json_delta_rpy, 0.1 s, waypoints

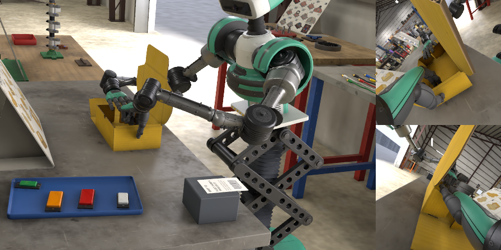R 510 -99 13, -11 56 -82, 9 83 56, 29, tips 52 105 75, 27 143 97, 4 153 102, -17 145 97, -40 123 86. L 538 137 59, 1 -14 -99, -3 99 -14, 18, tips 15 -32 123, 23 -65 125, 6 -65 125, -10 -41 62, -22 -40 56. Base. Camera 1020 1711 688, -36 -87 -34, -93 35 9

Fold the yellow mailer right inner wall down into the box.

{"right": {"position": {"x": -0.7, "y": -1.9, "z": -10.0}, "rotation": {"roll": -0.1, "pitch": 0.2, "yaw": 0.0}, "thumb": {"thumb_x": -0.1, "thumb_y": -0.6, "thumb_z": 1.1}, "index": {"index_x": -0.1, "index_y": 0.1, "index_z": -0.1}, "middle": {"middle_x": 0.0, "middle_y": 0.1, "middle_z": -0.1}, "ring": {"ring_x": 0.1, "ring_y": -0.6, "ring_z": 0.8}, "little": {"little_x": -0.8, "little_y": 1.8, "little_z": -4.7}}, "left": {"position": {"x": 0.0, "y": 0.0, "z": -2.0}, "rotation": {"roll": -0.6, "pitch": 0.0, "yaw": 0.0}, "grip": 0.03, "thumb": {"thumb_x": 1.0, "thumb_y": -13.0, "thumb_z": -4.0}, "index": {"index_x": -0.1, "index_y": 5.6, "index_z": -1.0}, "middle": {"middle_x": 0.0, "middle_y": 6.0, "middle_z": -2.0}, "ring": {"ring_x": 0.0, "ring_y": 0.0, "ring_z": -0.7}, "little": {"little_x": 0.9, "little_y": -0.8, "little_z": -0.7}}, "base": {"forward": 0.0, "left": -0.1, "turn_left": 0.0}}
